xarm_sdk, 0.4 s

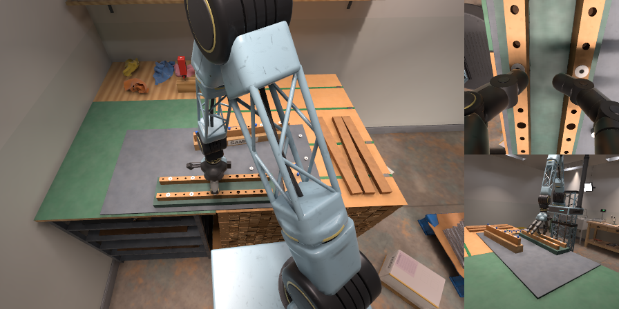R 500 212 100, -1 1 -100, 100 -9 -1, 27, tips 0 -27 178, 30 125 157, 0 23 178, -30 124 157. Camera 14 196 939, 60 -7 -80, -11 -99 0
arm.set_servo_cartesian([500.3, 212.4, 99.6, -179.6, -0.5, 84.9])
arm.set_gripper_position(149)
arm.move_thumb(0.0, -27.4, 177.7)
arm.move_index(30.3, 124.6, 157.0)
arm.move_middle(0.0, 22.7, 178.3)
arm.move_ring(-30.3, 124.1, 157.0)

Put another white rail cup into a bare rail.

arm.set_servo_cartesian([535.7, 154.4, 115.8, -179.9, -0.5, 70.5])
arm.set_gripper_position(136)
arm.move_thumb(0.0, -24.7, 175.7)
arm.move_index(30.3, 123.8, 157.4)
arm.move_middle(0.0, 22.2, 178.2)
arm.move_ring(-30.3, 123.9, 157.0)
